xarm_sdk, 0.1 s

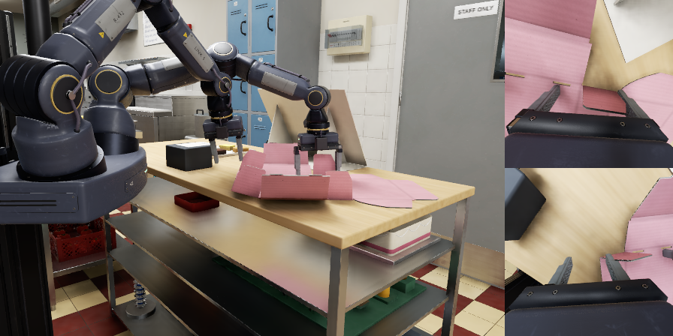R 390 219 899, 15 20 -97, 98 -12 13, 64. L 657 182 857, 4 0 -100, 100 4 4, 109. Base. Camera 400 -917 1103, 5 98 -20, 100 -5 1
right.set_servo_cartesian([390.3, 219.0, 898.8, 172.6, -12.2, 84.6])
right.set_gripper_position(491)
left.set_servo_cartesian([657.0, 181.9, 857.5, 177.4, 0.3, 92.4])
left.set_gripper_position(843)
base.move(0.0, 0.0, 0.0)

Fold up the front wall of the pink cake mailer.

right.set_servo_cartesian([411.5, 216.7, 909.9, 172.2, -12.3, 84.5])
right.set_gripper_position(502)
left.set_servo_cartesian([655.3, 182.0, 852.8, 177.4, 0.2, 92.5])
left.set_gripper_position(846)
base.move(0.1, 0.0, 0.0)
